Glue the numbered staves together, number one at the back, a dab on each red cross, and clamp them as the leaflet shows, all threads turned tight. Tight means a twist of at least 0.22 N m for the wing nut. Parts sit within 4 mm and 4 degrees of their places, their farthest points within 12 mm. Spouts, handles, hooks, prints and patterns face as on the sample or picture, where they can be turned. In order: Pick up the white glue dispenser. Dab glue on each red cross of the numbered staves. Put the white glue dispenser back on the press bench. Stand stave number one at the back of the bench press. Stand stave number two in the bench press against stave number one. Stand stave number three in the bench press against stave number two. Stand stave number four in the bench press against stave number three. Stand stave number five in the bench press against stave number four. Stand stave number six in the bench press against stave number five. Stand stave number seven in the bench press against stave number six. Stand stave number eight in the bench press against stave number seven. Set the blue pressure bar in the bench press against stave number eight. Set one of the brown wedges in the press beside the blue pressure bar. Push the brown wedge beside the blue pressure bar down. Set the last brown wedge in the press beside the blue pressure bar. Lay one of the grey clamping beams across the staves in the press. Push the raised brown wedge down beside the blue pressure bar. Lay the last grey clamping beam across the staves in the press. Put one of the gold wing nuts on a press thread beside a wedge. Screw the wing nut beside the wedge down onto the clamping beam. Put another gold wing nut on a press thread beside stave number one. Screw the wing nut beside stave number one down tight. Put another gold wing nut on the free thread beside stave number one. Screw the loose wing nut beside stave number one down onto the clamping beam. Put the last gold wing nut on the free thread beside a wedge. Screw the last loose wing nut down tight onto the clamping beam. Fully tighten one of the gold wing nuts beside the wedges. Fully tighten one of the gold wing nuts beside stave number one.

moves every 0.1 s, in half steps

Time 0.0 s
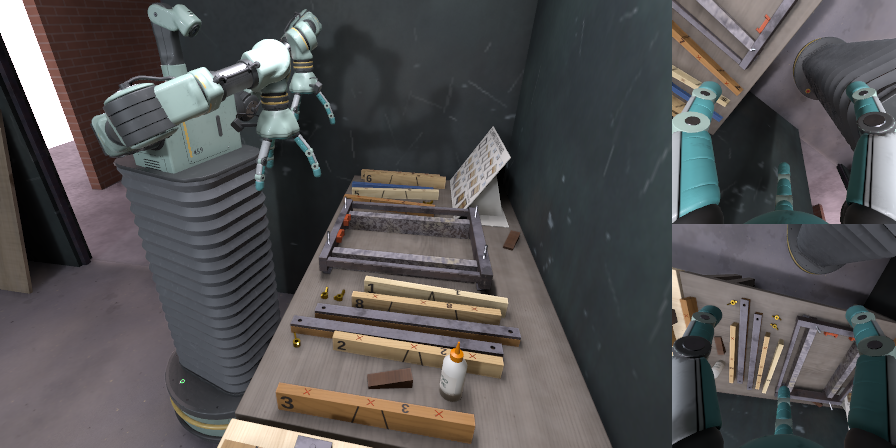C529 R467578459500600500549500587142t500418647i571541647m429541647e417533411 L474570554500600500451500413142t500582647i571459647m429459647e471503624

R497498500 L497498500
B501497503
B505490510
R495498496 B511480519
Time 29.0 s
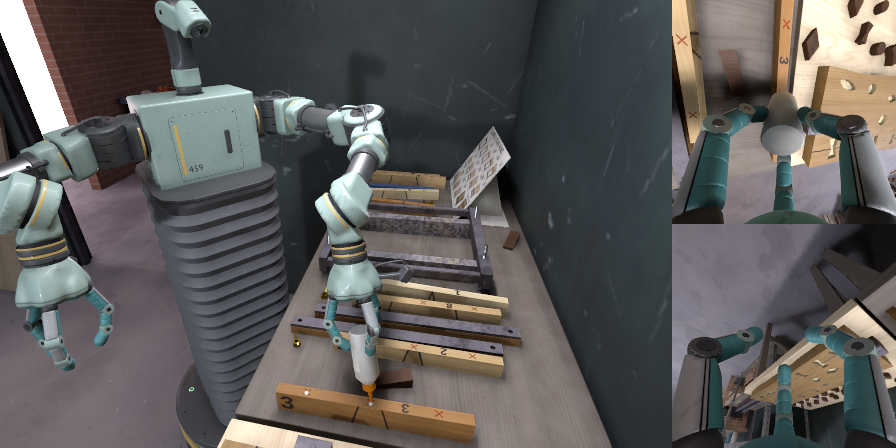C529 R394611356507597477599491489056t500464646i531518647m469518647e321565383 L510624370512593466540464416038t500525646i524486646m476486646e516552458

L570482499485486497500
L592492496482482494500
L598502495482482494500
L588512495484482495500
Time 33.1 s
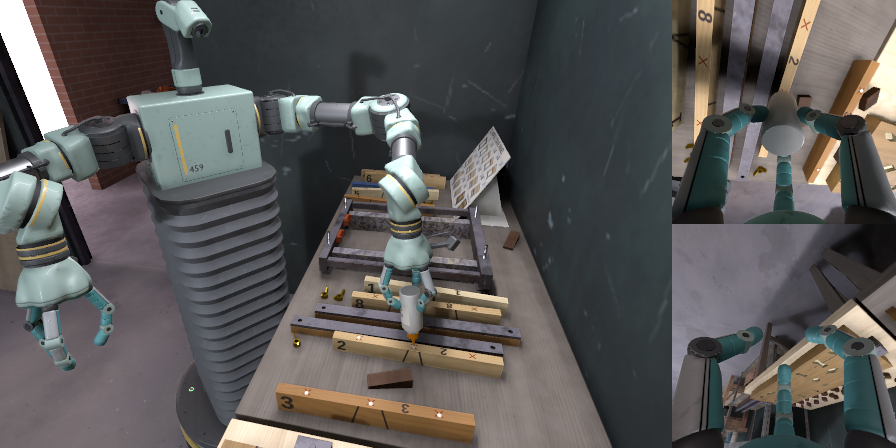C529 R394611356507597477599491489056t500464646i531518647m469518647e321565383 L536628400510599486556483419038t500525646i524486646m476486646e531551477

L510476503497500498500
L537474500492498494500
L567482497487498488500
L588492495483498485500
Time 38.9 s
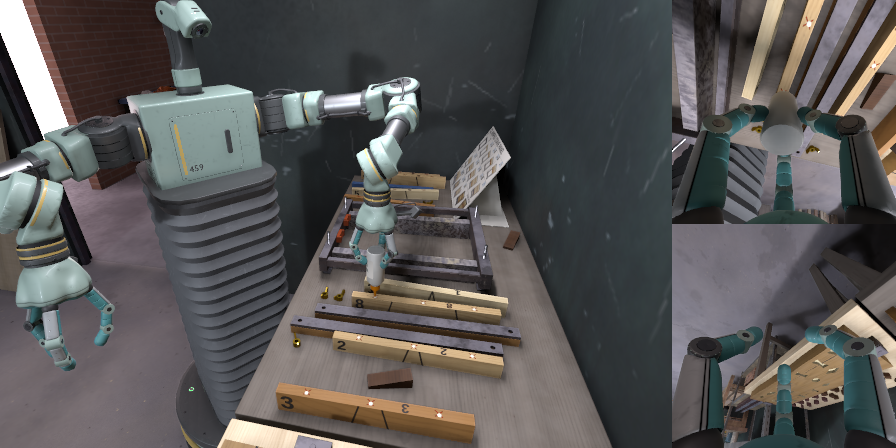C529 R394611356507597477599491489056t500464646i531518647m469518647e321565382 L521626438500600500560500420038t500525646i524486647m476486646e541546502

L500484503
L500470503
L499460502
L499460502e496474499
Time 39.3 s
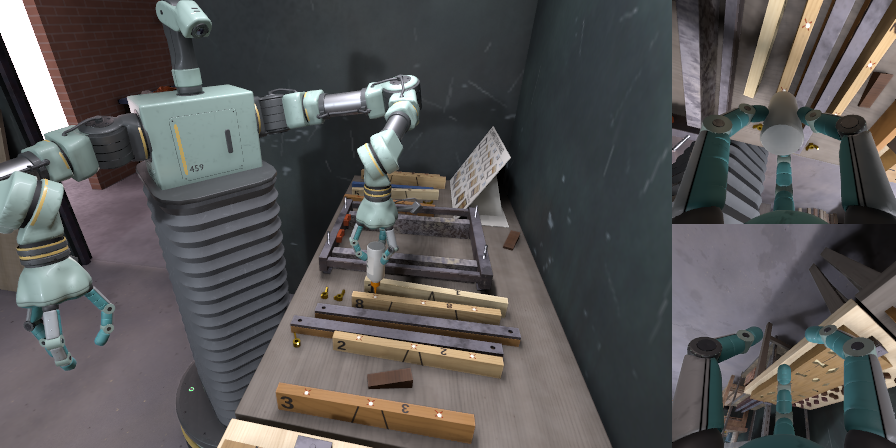C529 R394611357507597477599491489056t500464646i531518647m469518647e321565382 L521622438500600500559500420038t500525646i524486647m476486646e541543503

L499472502
hold
L500494503
L500496503
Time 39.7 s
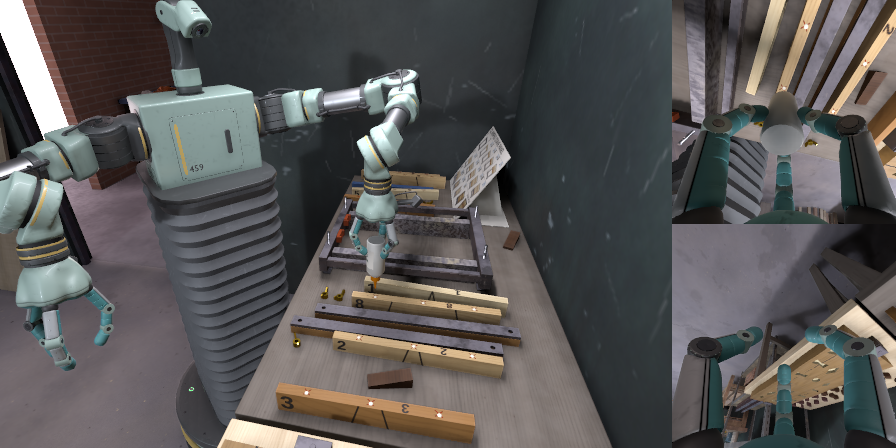C529 R394611357507597477599491489056t500464646i531518647m469518647e321565383 L521619437500600500559500420038t500525646i524486647m476486646e541541503

hold
B496501500
B483502500
B469504499
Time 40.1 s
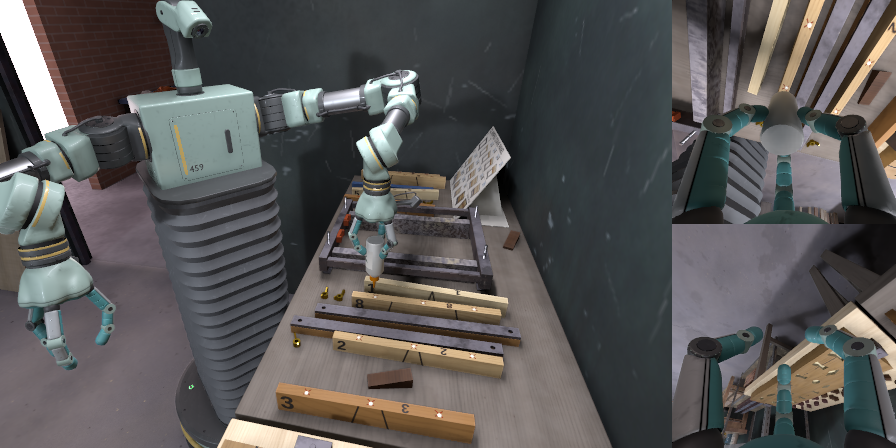C529 R393612359506597477599491489056t500464646i531518647m469518647e320565385 L520620440500600501559501420038t500525646i524486647m476486646e539541505

B463506499
B468505499
B482503500
hold
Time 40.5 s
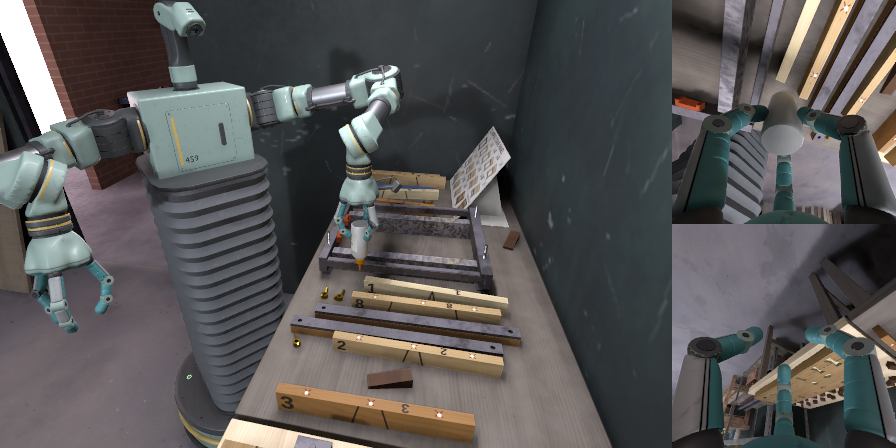C529 R385610374507597475599490489056t500464646i531518647m469518647e314564397 L512617455501600499559499420038t500525646i525486647m476486646e534541517

hold
hold
hold
hold
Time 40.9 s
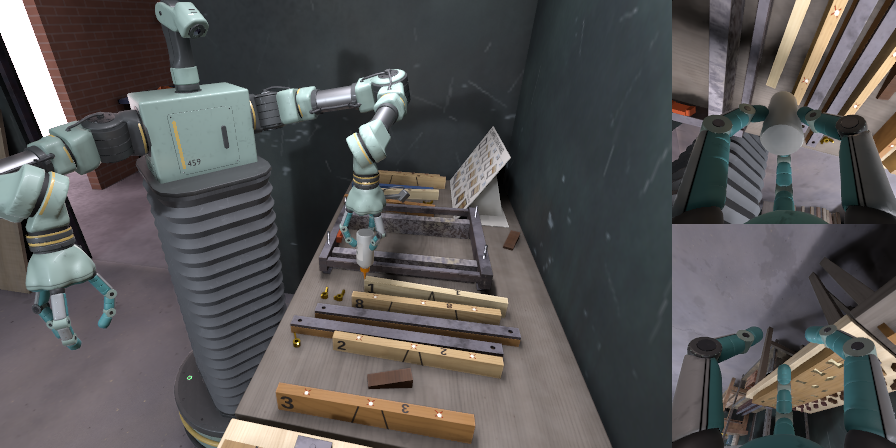C529 R388612368506597477599491489056t500464646i531518647m469518647e315565396 L515620449500600501559501420038t500525646i525486647m476486646e534541515

hold
hold
hold
hold
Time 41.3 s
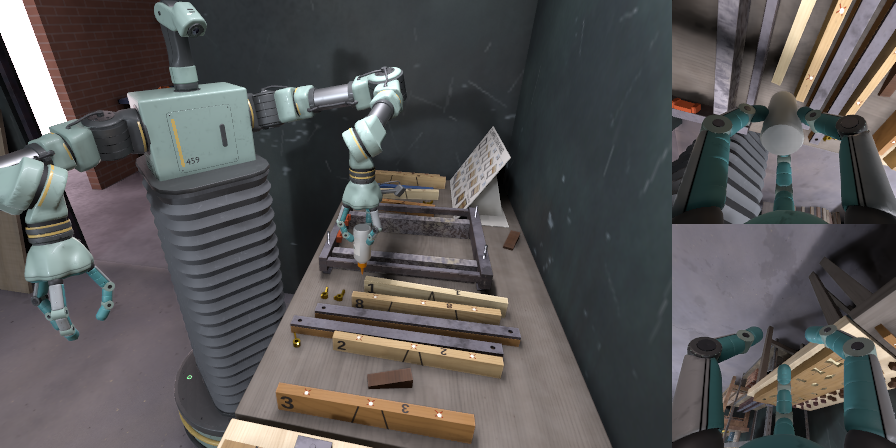C529 R386611371507597476599490489056t500464646i531518647m469518647e314565396 L514619452500600500559500420038t500525646i525486647m476486646e534541516

hold
hold
L519480549
L540466591
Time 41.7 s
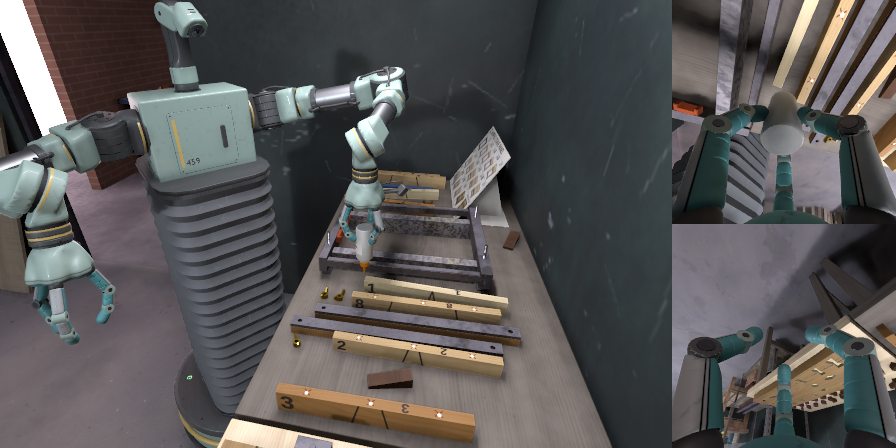C529 R387612370507597477599491489056t500464646i531518647m469518647e314565396 L516617455500600501559500419038t500525646i525486647m476486646e534540518

L558464621
L560474625
L561482624i484509493
L560488621t500486494i482510492m517511492
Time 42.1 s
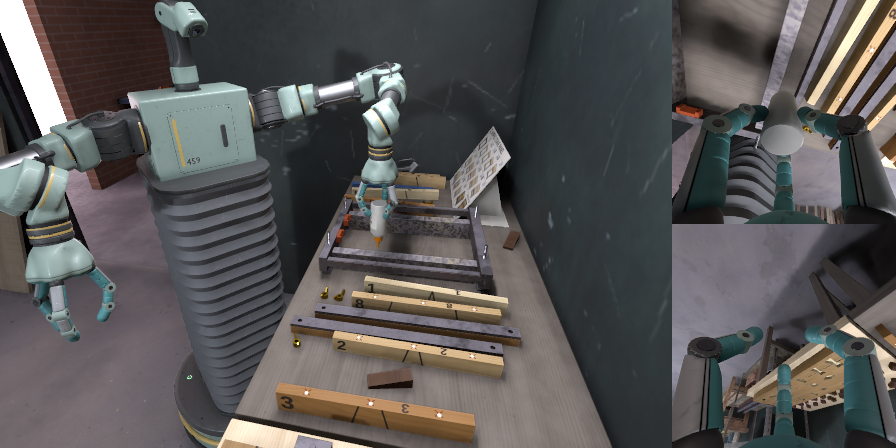C529 R387611371507597476599491489056t500464646i531518647m469518647e314565396 L528613478500600500559500419038t500525646i524486646m476486646e536540544

L560490621t500484494i480511491m519512491
L559490622t500484493i479512490m520512490
L559492622
L559494622i480512490
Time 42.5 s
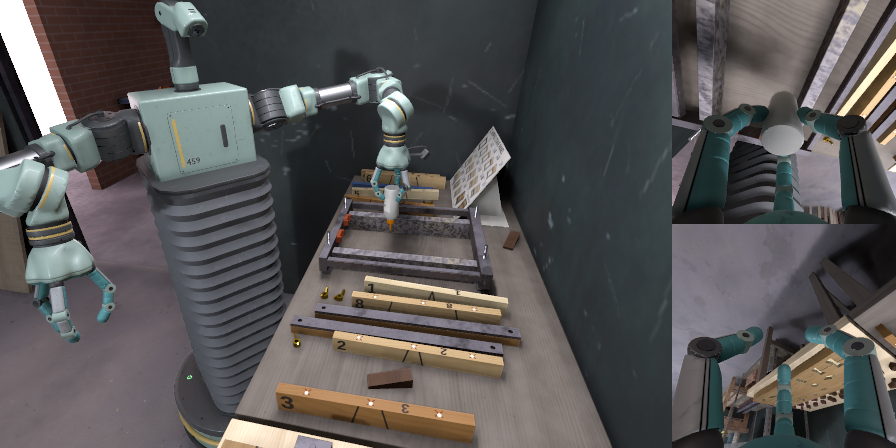C529 R387611370507597477599491489056t500464646i531518647m469518647e314565396 L539612501500600500559500419038t500525646i524486646m476486646e532547569

L559498622
L559500622
L559502622
L559502622
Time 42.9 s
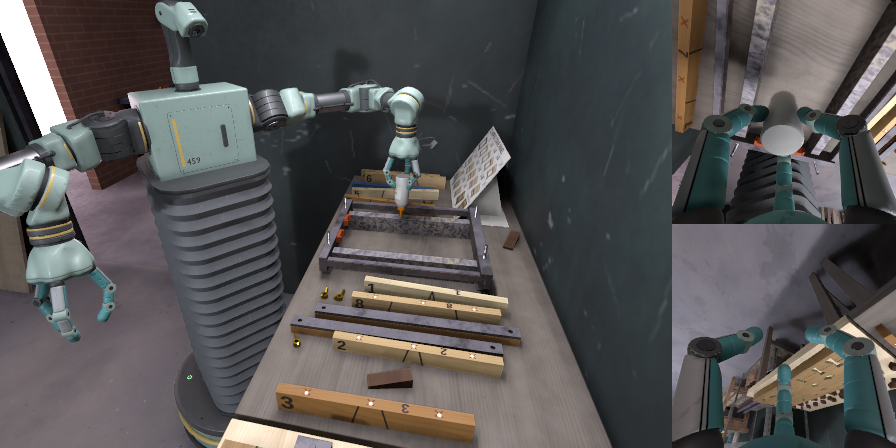C529 R387611370507597476599491489056t500464646i531518647m469518647e314565396 L550613524500600499559500419038t500525646i524486646m476486646e524559588

L559504622
L559506622
L560510621
L560512621e469520532
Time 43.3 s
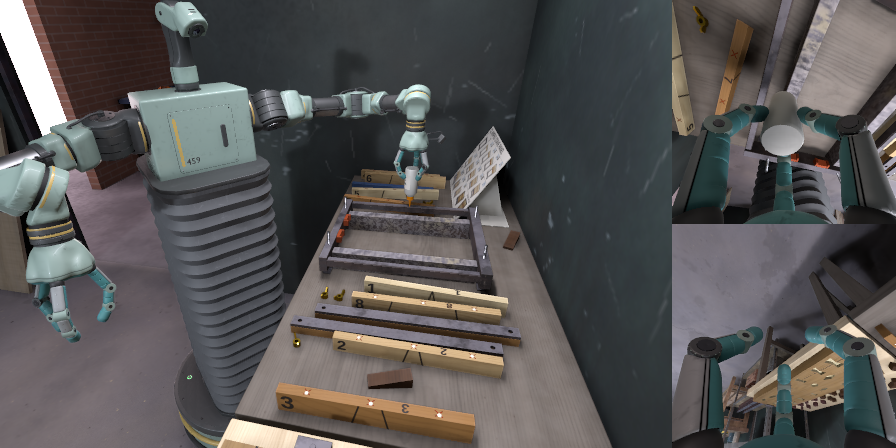C529 R387611370507597476599491489056t500464646i531518647m469518647e314565396 L561615547499600499559500419038t500525646i524486646m476486646e516567598

L560518621e474518526
L557524616
L549530600
L536530576
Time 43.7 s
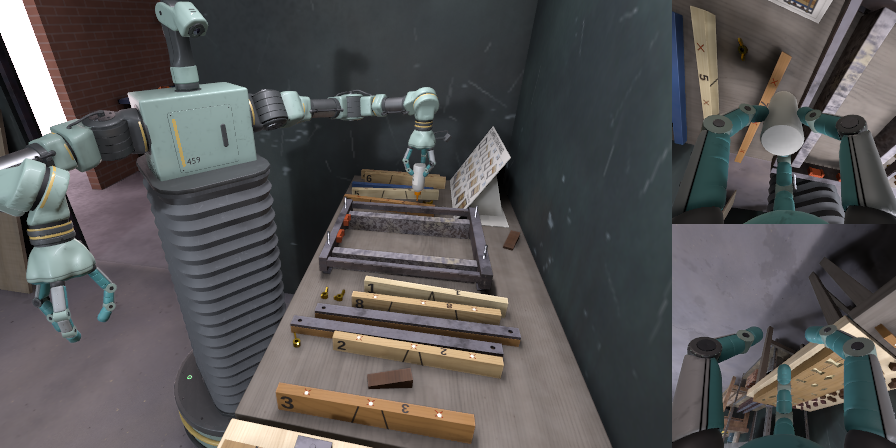C529 R387611371506597476599491489056t500464646i531518647m469518647e314565396 L572621568499600499559500419038t500525646i524486646m476486646e511569603

L519518541
L505506516
hold
L497494500
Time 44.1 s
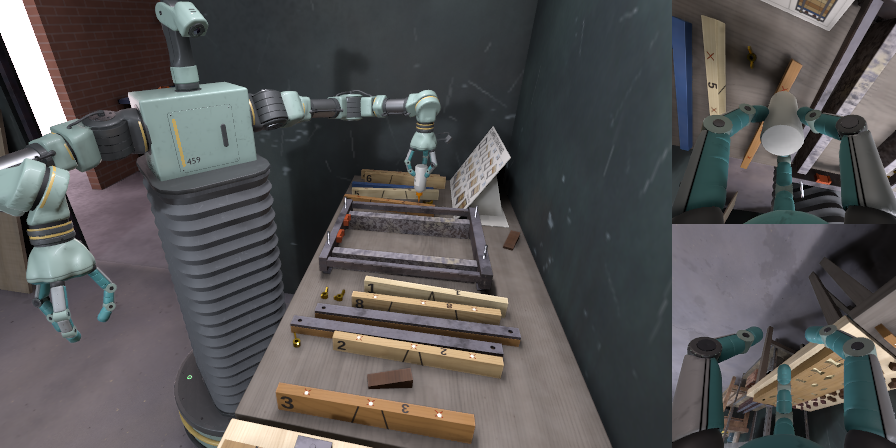C529 R387611370506597476599491489056t500464646i531518647m469518647e315565396 L573623572500600500559500419038t500525646i524486646m476486646e511569603

hold
L498502499
L500514497
L500516497
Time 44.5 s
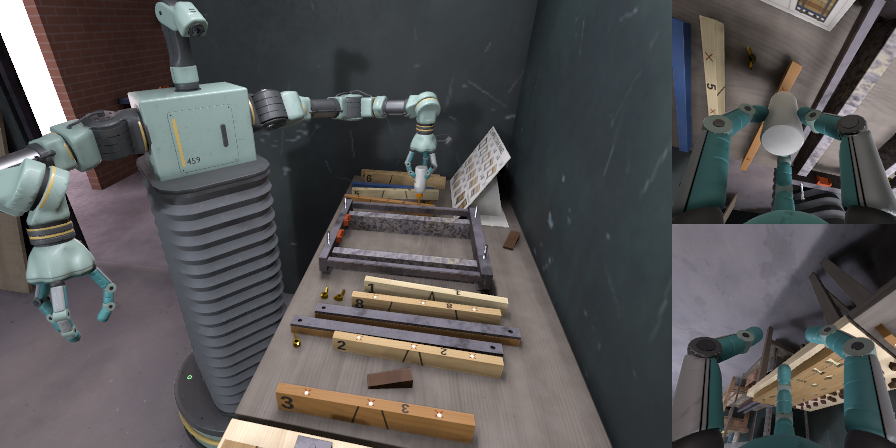C529 R387611370506597476599491489056t500464646i531518647m469518647e314565396 L574625571500600500559500419038t500525646i524486646m476486646e511570603

L498508499
L494494501
L490478503e499500502
L469472512e484506515
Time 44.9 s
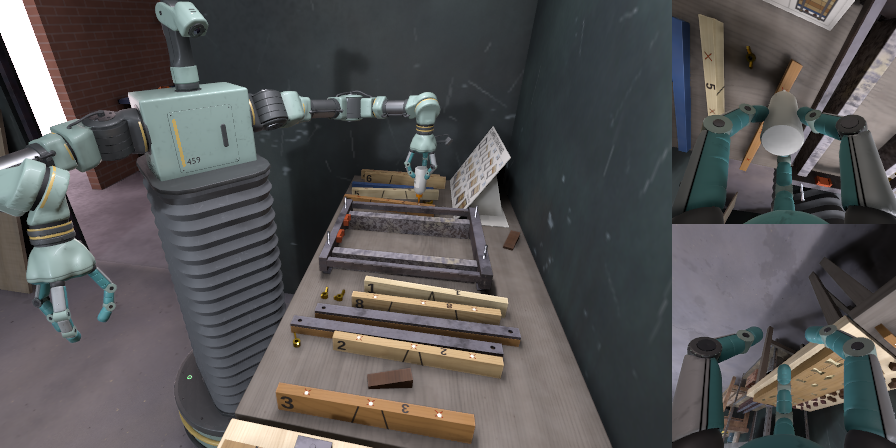C529 R387611370506597476599491489056t500464646i531518647m469518647e314565396 L573624571500600500559500419038t500525646i524486646m476486646e510570603

L436472523e458514537
L405482535e434508556
L391488541e416506565
L392498540502500501500e417510556
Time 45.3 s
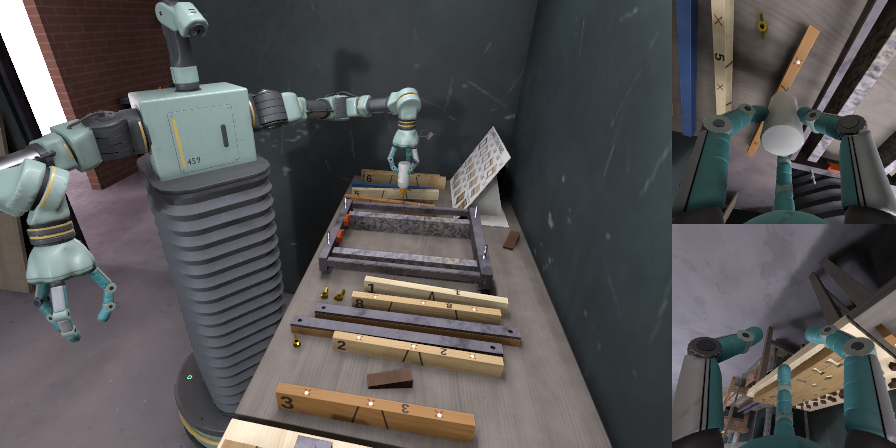C529 R387611371506597476599491489056t500464646i531518647m469518647e314565396 L556621578501600500559500419038t500525646i524486646m476486646e499572613

L406508533
L436518523
L467520511
L489516505
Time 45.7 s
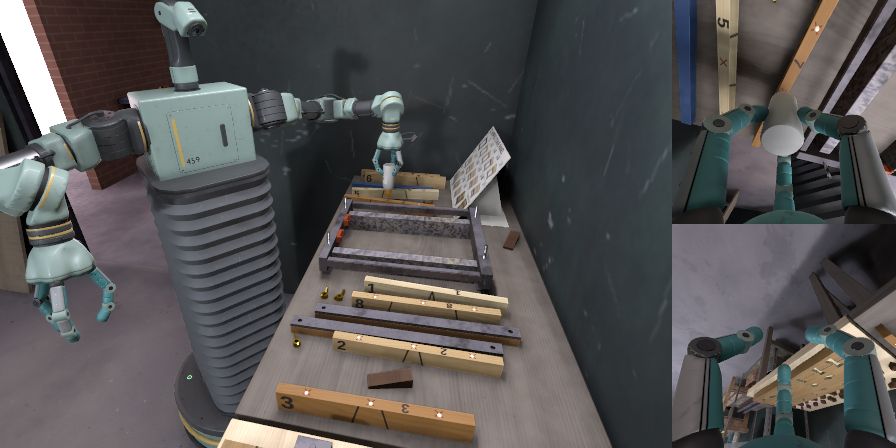C529 R387611370507597476599491489056t500464646i531518647m469518647e315565396 L545625581500600501559501419038t500525646i524486646m476486646e487575619

L497508500
L496494502
L492480504
L472472514498500503500
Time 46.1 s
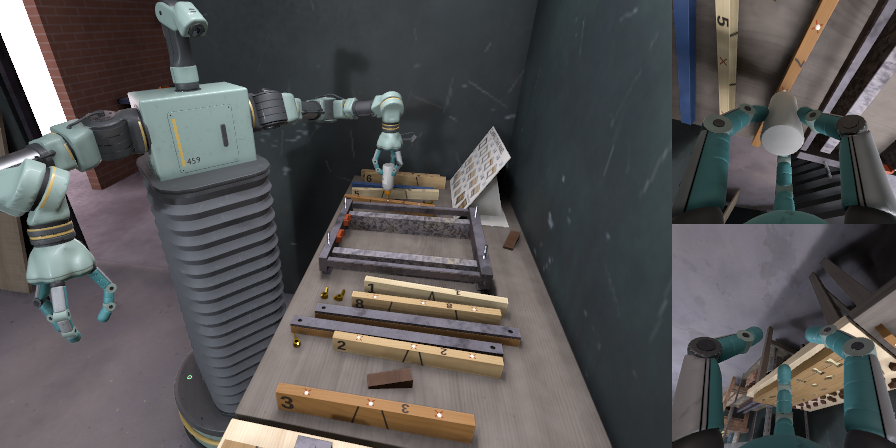C529 R387611370506597476599491489056t500464646i531518647m469518647e315565396 L545624582500600501559501419038t500525646i524486646m476486646e487575619

L444474529495500506500e456492523
L418482544493500510500e428500531
L403490551492500511500e411502534
L406498550492500511500e412498530
